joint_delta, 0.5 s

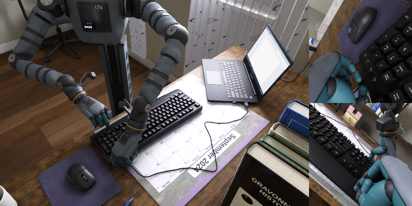R joints 45 31 -73 104 -143 34 -162, 430 69 31, 19 31 -93, 51 78 36, 0, tips 21 44 80, 17 48 124, 6 43 74, -10 40 66, -22 39 60. L joints 90 35 -125 72 86 -18 -2, 583 172 10, 18 18 -97, -72 70 0, 2, tips 19 -34 107, 19 -57 107, 6 -45 62, -10 -43 56, -23 -42 51. Torso joints 661. Camera 1006 296 725, -71 -5 -70, -6 100 -1

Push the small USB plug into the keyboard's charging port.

R494493494484494500498500t500501500i498515503m500500500r500500500l500500500 L490507526490564483433498t502488493i502510494m500500499r500500500l501501500
